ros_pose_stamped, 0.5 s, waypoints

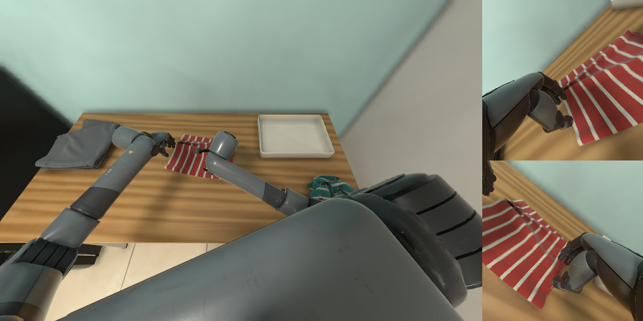R 505 -99 892, -6 9 -99, 92 -39 -9, 36, tips 17 21 123, 26 73 125, 6 73 124, -15 74 121. L 643 120 883, -1 1 -100, -86 51 1, 36, tips 17 -21 124, 26 -73 125, 6 -73 124, -15 -74 121. Base. Head -22 58. Camera 114 -25 1487, 49 -20 -85, -38 -93 0
right_pose: {position: {x: 0.5054, y: -0.0994, z: 0.8918}, orientation: {x: -0.834, y: -0.550, z: -0.001, w: 0.056}}
right_gripper: {position: 0.0357}
right_thumb: {thumb_x: 0.0169, thumb_y: 0.0209, thumb_z: 0.1233}
right_index: {index_x: 0.0259, index_y: 0.0729, index_z: 0.1248}
right_middle: {middle_x: 0.0056, middle_y: 0.0732, middle_z: 0.1244}
right_ring: {ring_x: -0.0150, ring_y: 0.0736, ring_z: 0.1211}
left_pose: {position: {x: 0.6426, y: 0.1204, z: 0.8828}, orientation: {x: 0.493, y: -0.870, z: -0.007, w: 0.002}}
left_gripper: {position: 0.0355}
left_thumb: {thumb_x: 0.0168, thumb_y: -0.0210, thumb_z: 0.1236}
left_index: {index_x: 0.0259, index_y: -0.0732, index_z: 0.1246}
left_middle: {middle_x: 0.0056, middle_y: -0.0728, middle_z: 0.1244}
left_ring: {ring_x: -0.0150, ring_y: -0.0737, ring_z: 0.1213}
base: {forward: 0.0000, left: 0.0000, turn_left: 0.000}
head: {pan: -0.385, tilt: 1.011}

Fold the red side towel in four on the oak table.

right_pose: {position: {x: 0.4602, y: -0.0814, z: 0.8731}, orientation: {x: -0.853, y: -0.522, z: -0.001, w: 0.012}}
right_gripper: {position: 0.0360}
right_thumb: {thumb_x: 0.0169, thumb_y: 0.0206, thumb_z: 0.1234}
right_index: {index_x: 0.0259, index_y: 0.0728, index_z: 0.1249}
right_middle: {middle_x: 0.0056, middle_y: 0.0726, middle_z: 0.1244}
right_ring: {ring_x: -0.0150, ring_y: 0.0735, ring_z: 0.1211}
left_pose: {position: {x: 0.6160, y: 0.1449, z: 0.8723}, orientation: {x: 0.471, y: -0.882, z: 0.002, w: -0.002}}
left_gripper: {position: 0.0359}
left_thumb: {thumb_x: 0.0170, thumb_y: -0.0203, thumb_z: 0.1235}
left_index: {index_x: 0.0258, index_y: -0.0734, index_z: 0.1247}
left_ring: {ring_x: -0.0154, ring_y: -0.0744, ring_z: 0.1213}
head: {pan: -0.383, tilt: 1.011}
